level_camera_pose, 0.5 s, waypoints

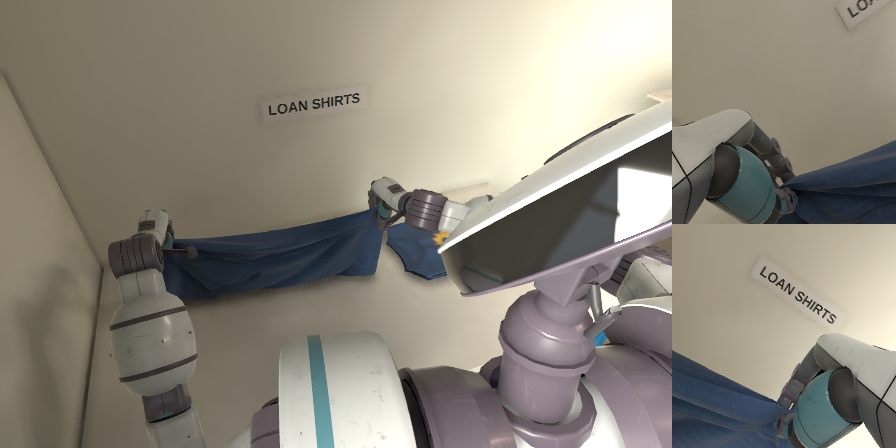R 110 676 924, -16 88 45, -29 -48 83, 2, tips 21 51 151, 26 74 154, 6 71 153. L -438 676 788, -15 88 45, 29 48 -83, 2, tips 24 -49 152, 33 -72 155, 7 -70 154. Base. Camera 959, 0 62 79, 100 1 0
R528669481484588545471452583002t500500500i500500500m500500500 L390669447485588545529548417002t500500500i500500500m500500500 B500500500

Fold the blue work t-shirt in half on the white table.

R532683468486590542471456585000t505531485i503476490m501490496 L395683434486590542529544415000t502467484i496524489m500511494
